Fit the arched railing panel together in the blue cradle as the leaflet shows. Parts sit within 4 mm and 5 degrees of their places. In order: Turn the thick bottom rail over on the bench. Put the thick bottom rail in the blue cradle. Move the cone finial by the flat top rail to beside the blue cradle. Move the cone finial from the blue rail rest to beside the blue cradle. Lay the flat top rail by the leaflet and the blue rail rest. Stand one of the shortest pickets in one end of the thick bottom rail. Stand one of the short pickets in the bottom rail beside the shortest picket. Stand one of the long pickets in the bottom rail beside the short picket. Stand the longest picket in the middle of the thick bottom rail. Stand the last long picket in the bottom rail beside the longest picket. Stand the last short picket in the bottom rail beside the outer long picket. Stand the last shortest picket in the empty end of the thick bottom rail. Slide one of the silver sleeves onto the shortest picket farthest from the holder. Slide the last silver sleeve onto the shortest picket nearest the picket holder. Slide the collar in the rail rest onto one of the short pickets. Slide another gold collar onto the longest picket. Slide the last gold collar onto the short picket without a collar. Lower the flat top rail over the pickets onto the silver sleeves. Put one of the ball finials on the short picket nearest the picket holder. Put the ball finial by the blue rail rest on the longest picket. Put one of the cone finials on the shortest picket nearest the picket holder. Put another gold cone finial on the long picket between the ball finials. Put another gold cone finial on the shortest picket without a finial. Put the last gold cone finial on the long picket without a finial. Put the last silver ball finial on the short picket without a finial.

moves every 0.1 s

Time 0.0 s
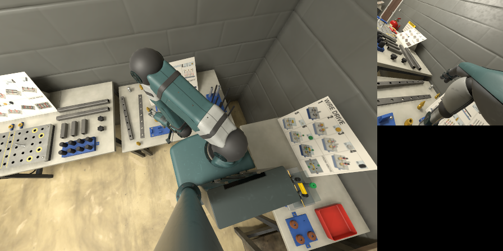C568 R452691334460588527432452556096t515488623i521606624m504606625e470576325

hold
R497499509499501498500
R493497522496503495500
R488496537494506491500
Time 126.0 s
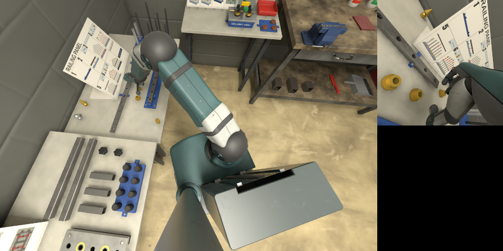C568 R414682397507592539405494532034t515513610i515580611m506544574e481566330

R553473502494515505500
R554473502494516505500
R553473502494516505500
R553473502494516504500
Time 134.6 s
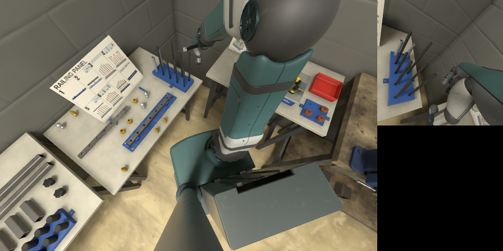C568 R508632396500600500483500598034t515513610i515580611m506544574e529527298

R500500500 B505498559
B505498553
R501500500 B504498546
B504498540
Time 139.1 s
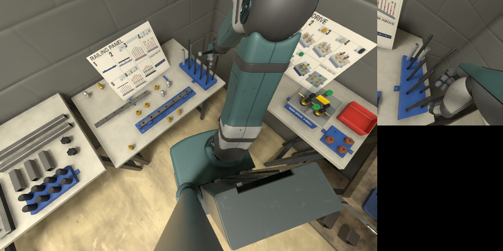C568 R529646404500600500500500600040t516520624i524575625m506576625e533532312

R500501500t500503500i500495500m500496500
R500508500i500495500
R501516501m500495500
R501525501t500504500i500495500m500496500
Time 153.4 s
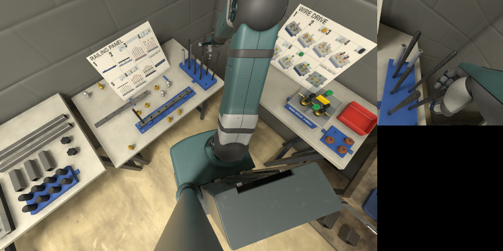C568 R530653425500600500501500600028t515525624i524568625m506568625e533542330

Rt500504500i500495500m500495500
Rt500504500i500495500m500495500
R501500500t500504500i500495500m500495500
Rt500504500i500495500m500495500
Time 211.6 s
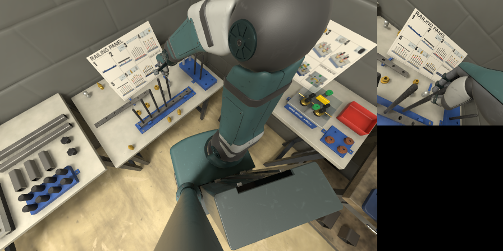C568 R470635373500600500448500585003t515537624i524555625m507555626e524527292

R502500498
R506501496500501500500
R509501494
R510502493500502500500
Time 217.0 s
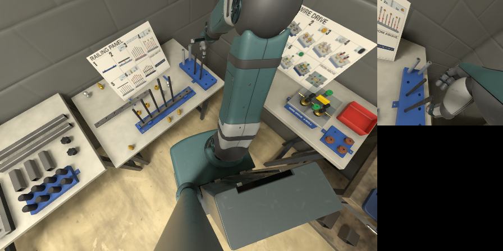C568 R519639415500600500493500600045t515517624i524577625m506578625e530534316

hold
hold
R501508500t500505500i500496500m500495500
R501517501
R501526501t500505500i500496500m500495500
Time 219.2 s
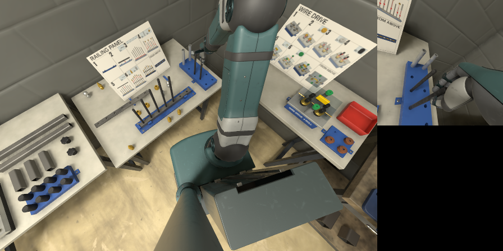C568 R519654415500600500493500600006t515534625i524557626m506552625e529539325

Rt501509497m500496498
R500499500t501508498i499495499
R500497500i499494498
R500494500i499493498
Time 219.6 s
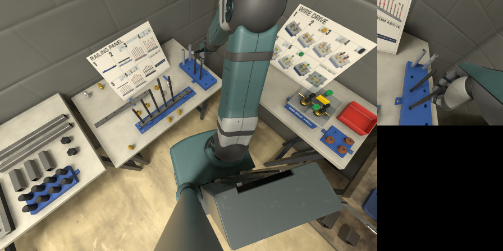C568 R519654415500600500493500600001t515537624i524558626m506549624e529539324

R500490500t501508498
R500485500i499493498
R500481500t501509497m500498500
R499477499t501510497i498492497
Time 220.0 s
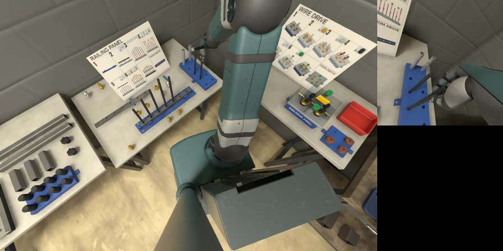C568 R519648415500600500493500600000t515538624i525558626m506549624e530537321

R497475497500499500500
R493475494500498500500t502511496i498490496m500497499
R490476491500497500500
R484480486500496500500
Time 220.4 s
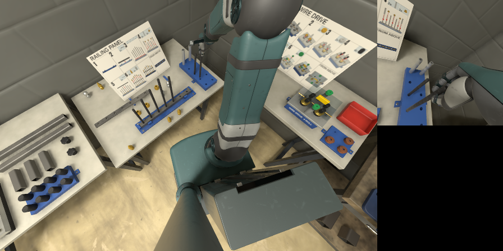C568 R517639413500600500491500600000t514538624i525557626m507547624e529533314

R478484482500494500500
R471491477500493500500t503511497i497491497m499497498
R466497473500492500500
R462503469500491500500
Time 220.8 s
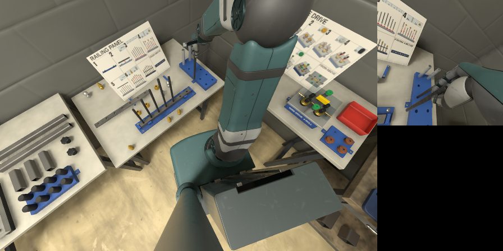C568 R508635405501600501483500599000t515538624i525557626m506547624e528530306

R461506468500490500500
R461509468499490500500
R463511470499490500500
R467511474499492501500
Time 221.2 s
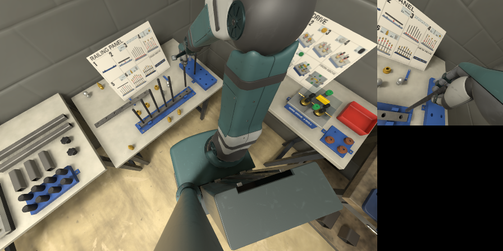C568 R492638391501600500468500595000t515538624i524557626m506547624e525528301

R471509477500493501500
R478507482500494501500
R484505487499496500500
R489503492499498500500
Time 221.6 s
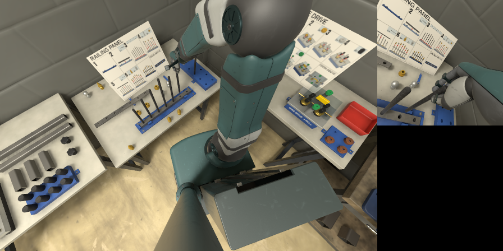C568 R483641384500600500460500592000t515538624i524557626m506547624e523528300

R493501495
R496500497500499500500
hold
hold
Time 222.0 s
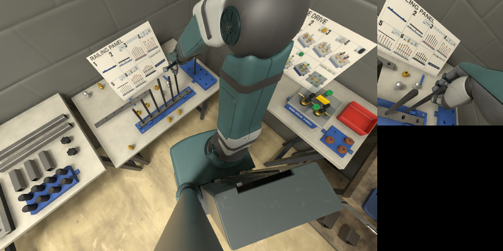C568 R481642383500600500459500591000t515538624i524557626m506547624e523528300

hold
R502501498
R504502495
R507502493500501500500
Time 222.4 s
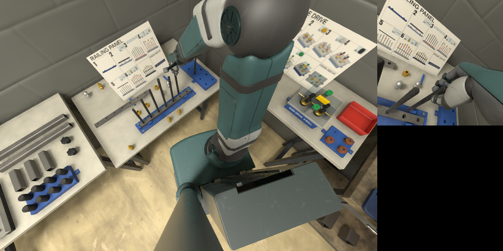C568 R482643382500600500459500591000t515538624i524557626m506547624e523528300

R507502492
R506503493500501500500
R505504495t504510496
R503505498
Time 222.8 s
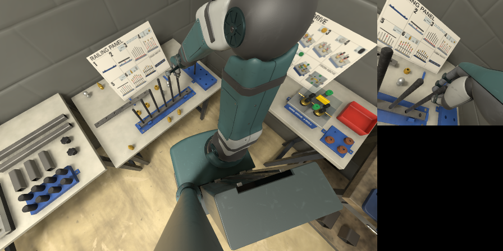C568 R484644379500600500460500592000t515538624i524557626m506547624e524528298

R502506499
R501506500
R500505499
R500505499
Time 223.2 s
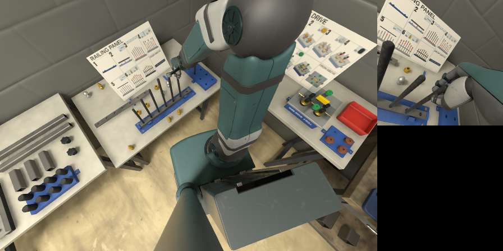C568 R485646379500600500460500592000t515538624i524557626m506546623e523528300

hold
hold
hold
R501500500
R500496500t503510498i497489496
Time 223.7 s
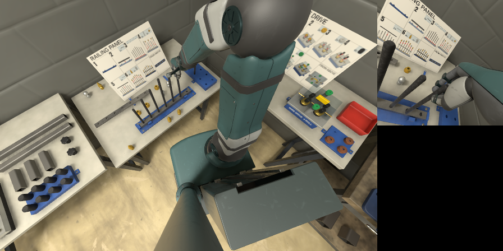C568 R485646379500600500460500592000t515538624i524557626m506546623e523528300

R500495501
hold
R500498501
R499500502
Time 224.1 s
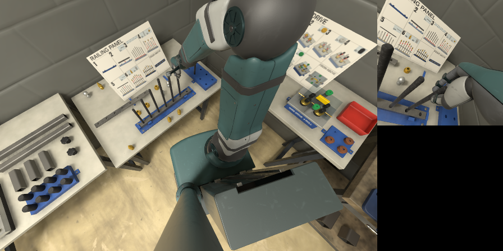C568 R485645379500600500460500592000t515538625i524557626m506546623e524528299

R499502501
R500504500
R500505500
R500505500
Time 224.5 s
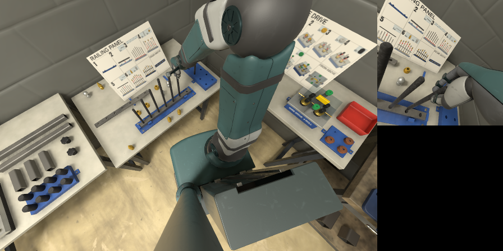C568 R484645380500600500460500592000t515538625i524557626m506546623e523528300

hold
R501505499
hold
R501504499
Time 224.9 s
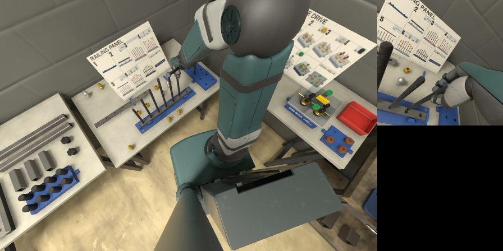C568 R484646380500600500460500592000t515538625i523557626m506546623e523528300

hold
R500500499
R501496499
R501496499500500500500
R500496499
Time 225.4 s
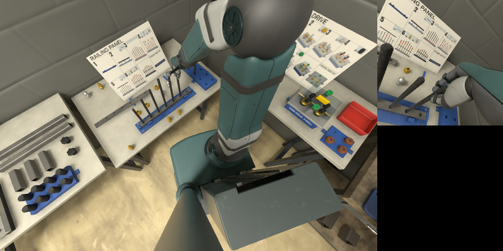C568 R484645379500600500460500592000t515537625i523557626m506546623e524528299

hold
R499500499
R500502499
R500504499
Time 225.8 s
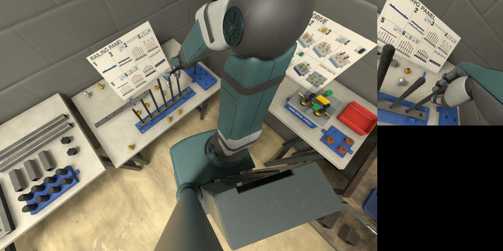C568 R484645379500600500460500592000t516537625i523557626m506546623e524528299

R500505500
R500505500
hold
hold
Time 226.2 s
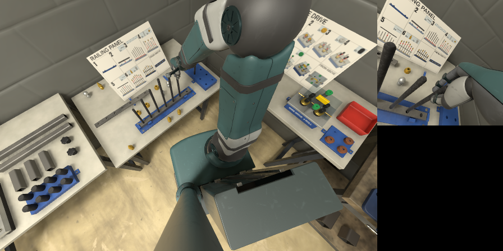C568 R484646379500600500460499592000t515537625i523557626m506546623e523528300

Rt502511496m500499500
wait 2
R501500499
R501496499
R501495499
hold
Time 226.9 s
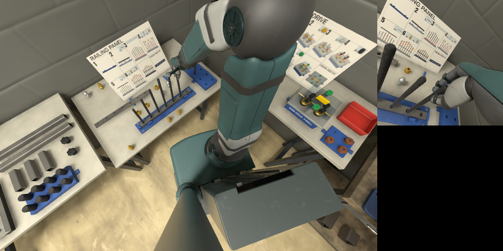C568 R484645379500600500460500592000t515537624i523557626m506546624e524528299

R501498499
R501500499
R500502499
R500504499
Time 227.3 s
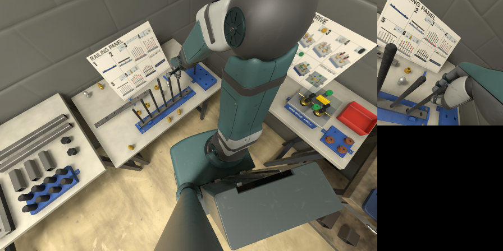C568 R484645378500600500460500592000t515537624i523557626m506546624e524528298

R500505500
R500504500
R500504500
hold
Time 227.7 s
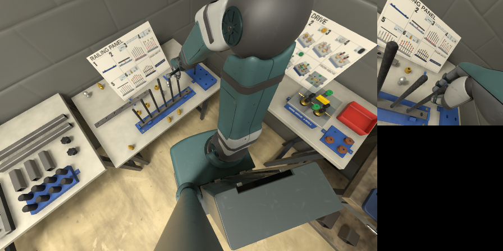C568 R484646379500600500460499592000t515537624i523557626m506546624e523528300

hold
hold
R501501499
R501498500
R499494501
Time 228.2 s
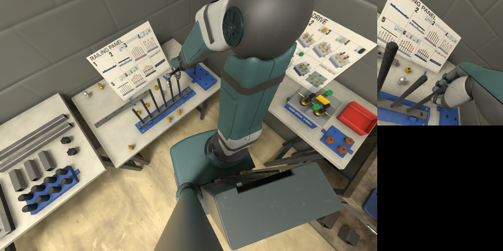C568 R484645378500600500460500592000t515537624i523557626m506546624e524528299

R497490504
R494490508500499500500
R492493511
R492496511500499500500
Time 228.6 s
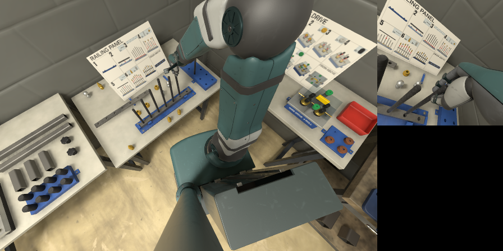C568 R482642382500600500459500591000t515537624i523557626m506546624e523528299

R493498509
hold
hold
R500499500
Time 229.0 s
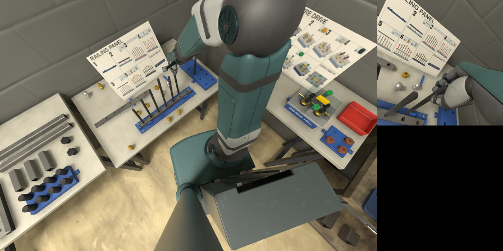C568 R480642383500600500459500591000t515537624i523557626m506546624e522529301

Rt501511497
hold
R502500497
R504500495
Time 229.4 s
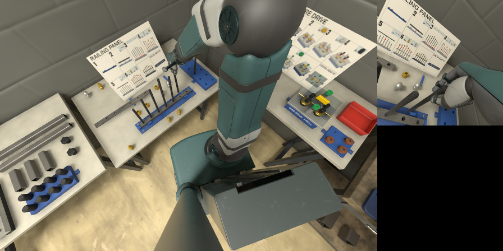C568 R481642383500600500459500591000t515537625i523557626m506546624e522529300

R507501492
R508502491500501500500
R507503493
R505504494
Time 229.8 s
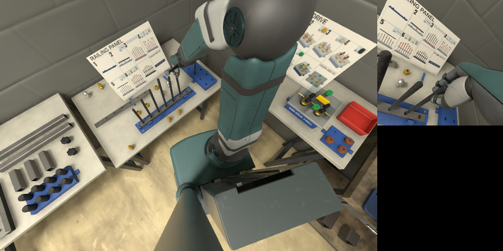C568 R483643380500600500460500591000t515537625i523557626m506546624e524528299

R503505497
R502506499
R501507500
R500506500
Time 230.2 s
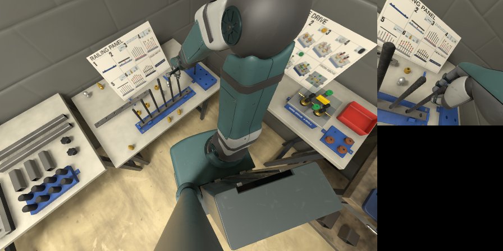C568 R484646379500600500460500591000t515537625i523557626m506546624e523528300

hold
R500503499
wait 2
R501499500
R500495500
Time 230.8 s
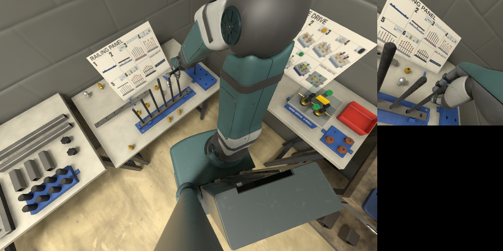C568 R484646379500600500460499591000t515537625i523557626m506546624e523528300

R500495499
R499496499
R499498499
R499499499
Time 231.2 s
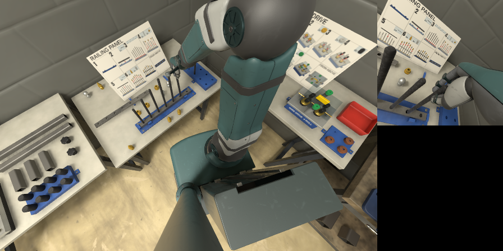C568 R484644379500600500459500591000t515537625i523557626m506546624e524528299

R500502499
R500504499
R500505500
R500504500
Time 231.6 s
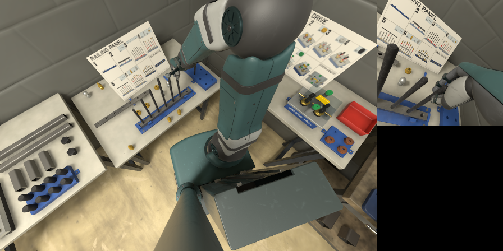C568 R483646378500600500459500591000t515537625i523557626m506546624e523528299

R500502500
hold
hold
R502504500
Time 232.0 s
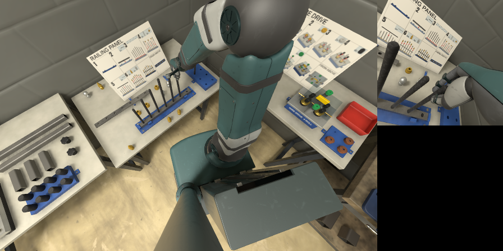C568 R483647379500600500459500591000t515537625i523557626m506546624e523528300

R505508500
R506511500500501500500
R506509499500501500500
R504506499500501500500
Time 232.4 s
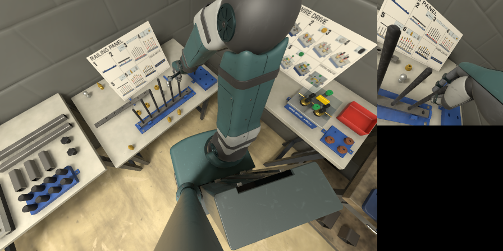C568 R485650378500600500460500592000t515537625i523557626m506546624e522529303

hold
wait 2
Rt501505498i499495498
Rt500501500i500499500m500499500
Rt500498500i500502500m500502500
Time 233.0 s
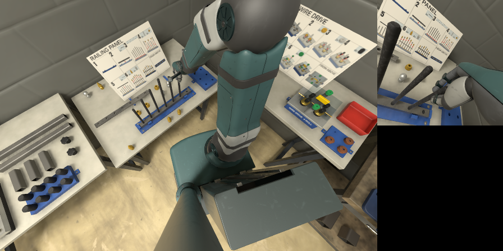C568 R486651378500600500461500592000t515536625i524557626m506546624e522529303

Rt500496500i500504500m500505500
Rt500490499i500510499m500513500
Rt500485499i500516499m500526501
Rt500489500i500510500m500521502
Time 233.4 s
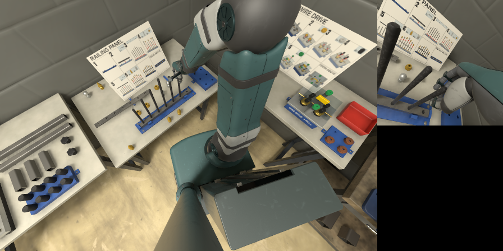C568 R486651378500600500461500592020t515528624i524567625m506559624e522529303

Rt500495500i500504500m500512501
hold
hold
hold
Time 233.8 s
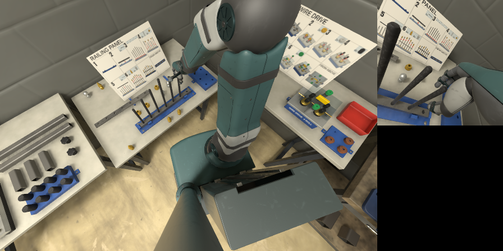C568 R486651378500600500461500592034t515522624i524571625m506571625e522529303

hold
hold
R500487500t500494500i500506500m500506500
R500474500
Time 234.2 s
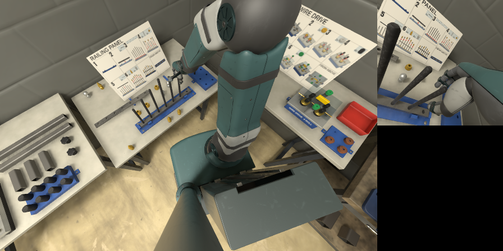C568 R486649378500600500461500592035t515522624i524572625m506572625e523529301

R501467500
R502469502
R506476514500502500500
R512483526500505499500
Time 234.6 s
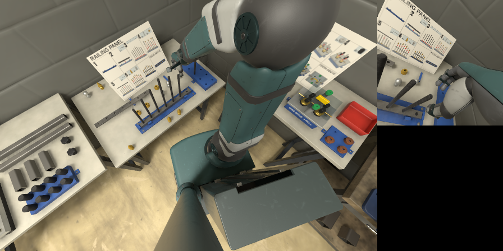C568 R487637381500600501462499592045t515517624i524577625m506577625e526527294

R519489539500506499500
R523491547500507499500
R526497550500508499500
R527504550501508500500
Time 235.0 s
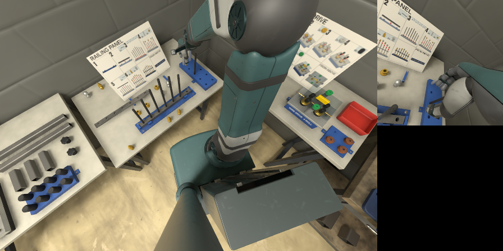C568 R495634398501600500471500596045t515517624i524577625m506577625e526529303

R527512549501508500500
R526518548501508500500
R525521546500508501500
R524521542500507501500
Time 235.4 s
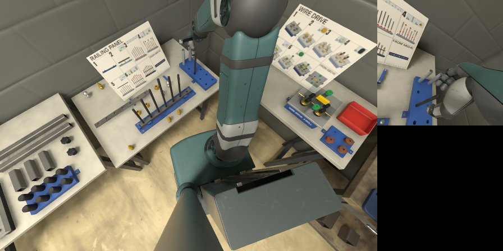C568 R504640417501600499482501598045t515517624i524577625m506577625e525536319

R518519530501505501500
R511517518501503500500
R506510508
hold
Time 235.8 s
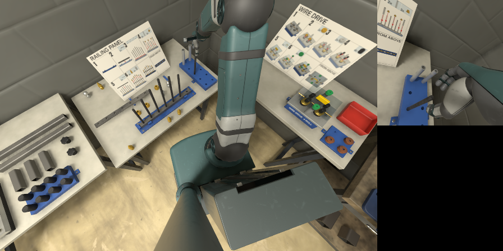C568 R509646426500600499487501599045t515517624i524577625m506577625e526541328

R501501500501500500500
hold
hold
R500508499t500506500i500495500m500495500
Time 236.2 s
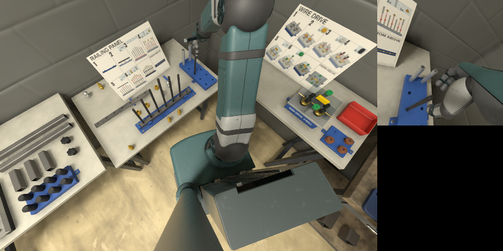C568 R509646426500600500487500599045t515517624i524577625m506577625e526541328

R499516499
R499525500i500495500
R499529500t500504500i500495500m500495500
R500527500t500504500i500495500m500495500
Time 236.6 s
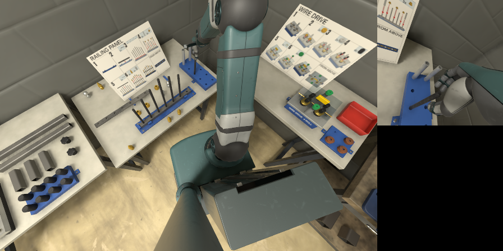C568 R509655426500600500487500599034t515523624i524571625m506571625e526545332

R500521500t500504500i500495500
R500511500t500504500i500495500m500495500
Rt500504500i500495500m500495500
Rt500504500i500495500m500495500
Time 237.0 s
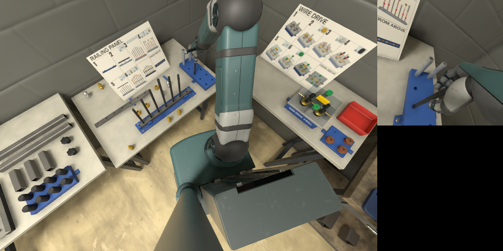C568 R509661426500600500487500599023t515527624i524565625m506565625e525547335

Rt500504500i500495500m501495500
Rt500504500i500495500m501495500
Rt500504500i500495500m500495500
Rt500505500i500495500m500495500
